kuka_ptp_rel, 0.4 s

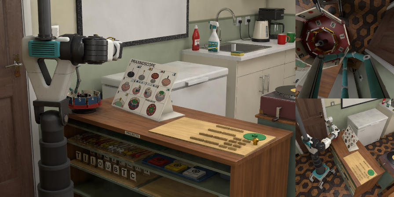R joints 83 -3 -84 69 80 -93 17, 623 151 915, 0 0 -100, 59 80 0, 0, tips 0 -7 199, 4 3 199, -5 4 199. Torso joints 362. Base. Camera -1827 -902 1543, 94 24 -25, 24 -97 0

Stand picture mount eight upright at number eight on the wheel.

PTP_REL {A1 -0.07, A2 -0.01, A3 -0.01, A4 -0.05, A5 -0.07, A6 0.04, A7 -0.04}
GRIP(5.8)
